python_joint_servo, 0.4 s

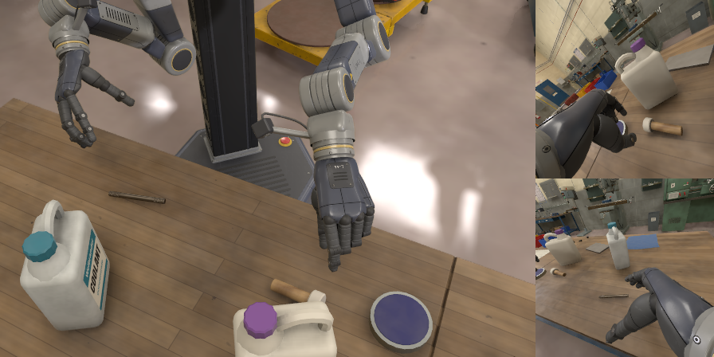R joints 37 -9 30 137 54 -92 14, 333 -325 118, 51 51 -70, 73 -68 3, 96, tips 15 -12 123, 21 106 124, 4 106 125, -13 107 122, -28 104 102. L joints -7 59 -37 53 5 -52 33, 724 -46 103, 33 -10 -94, -92 16 -34, 24, tips 15 -20 125, 15 -74 125, 6 -44 74, -10 -40 66, -22 -39 60. Torso joints 440. Camera 1066 -250 705, -63 20 -75, 31 95 -1
right.servo_j([0.645, -0.156, 0.525, 2.387, 0.951, -1.607, 0.252])
right.gripper.move(0.096)
right.move_thumb(0.015, -0.012, 0.123)
right.move_index(0.021, 0.106, 0.124)
right.move_middle(0.004, 0.106, 0.125)
right.move_ring(-0.013, 0.107, 0.122)
right.move_little(-0.028, 0.104, 0.102)
left.servo_j([-0.130, 1.029, -0.638, 0.929, 0.096, -0.913, 0.585])
left.gripper.move(0.024)
left.move_thumb(0.015, -0.020, 0.125)
left.move_index(0.015, -0.074, 0.125)
left.move_middle(0.006, -0.044, 0.074)
left.move_ring(-0.010, -0.040, 0.066)
left.move_little(-0.022, -0.039, 0.060)
torso.move(0.440)

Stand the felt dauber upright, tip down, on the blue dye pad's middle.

left.servo_j([-0.189, 1.079, -0.727, 0.882, 0.112, -0.965, 0.390])
left.move_middle(0.006, -0.044, 0.075)
left.move_little(-0.021, -0.039, 0.060)
